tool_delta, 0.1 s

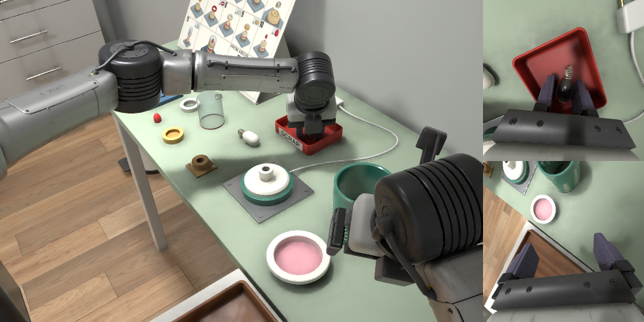R 121 430 334, -5 88 48, 97 16 -20, 94. L 93 610 799, -1 94 34, 100 0 1, 32. Base. Camera 635, -6 65 76, 100 9 0

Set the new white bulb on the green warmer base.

L512493470503501493500 B500500500
